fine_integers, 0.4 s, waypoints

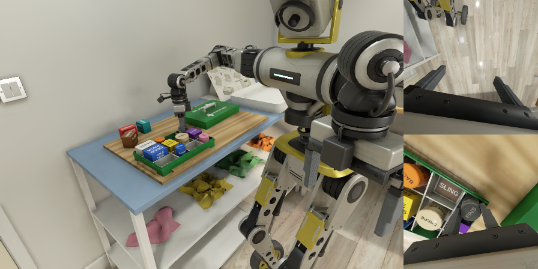R 280 -428 76, 0 0 -100, -42 -91 0, 43. L 305 343 247, 0 0 -100, 0 100 0, 110. Base. Camera 606 518 519, -36 -82 -44, -90 44 -9
27962,-42785,7606,30658,-6785,-68,4290,30487,34285,24670,-15,31413,4,11000,0,0,0

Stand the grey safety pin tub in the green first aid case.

27964,-42777,6792,30660,-6787,-52,4078,30486,34293,24668,-16,31413,4,11000,-27,-1,-2
